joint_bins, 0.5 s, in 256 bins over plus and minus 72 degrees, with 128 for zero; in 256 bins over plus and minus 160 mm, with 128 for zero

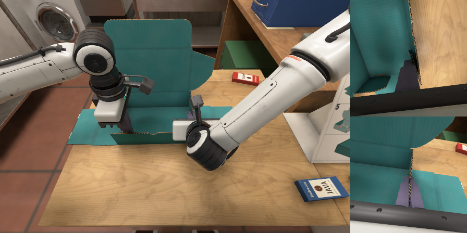R joints 106 6 -136 123 -149 78 -41, 493 -56 25, 81 2 -59, 2 -100 -1, 2. L joints 77 38 -76 113 82 -99 -16, 406 141 51, 1 1 -100, -100 0 -1, 0. Torso joints 294. Base. Head 0 52. Camera 145 0 457, 62 0 -78, 0 -100 0

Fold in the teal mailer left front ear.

128 128 128 128 128 128 128 0 132 122 130 117 130 125 123 0 128 128 128 128 128 128
